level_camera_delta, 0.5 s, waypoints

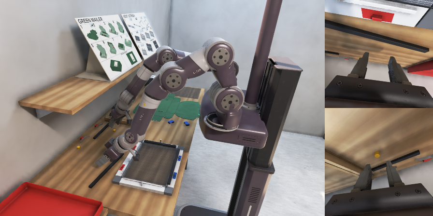R -245 626 1062, -40 86 30, -60 -1 -80, 37. L -234 627 757, -66 72 20, -29 0 -96, 50. Base. Camera 681, 2 44 90, 100 -4 0

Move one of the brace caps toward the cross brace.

R497538503 L500499500500500500500 B500500500
